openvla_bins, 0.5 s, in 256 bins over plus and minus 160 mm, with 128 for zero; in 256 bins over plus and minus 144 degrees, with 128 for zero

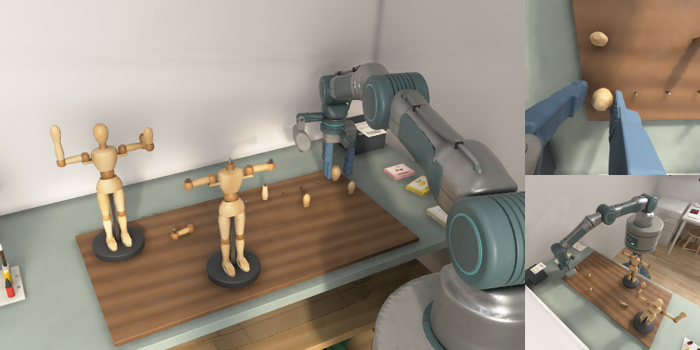R 188 -7 1589, 0 86 51, -99 7 -14, 40. Camera 844, 0 -86 -51

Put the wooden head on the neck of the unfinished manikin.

128 124 126 128 128 128 74
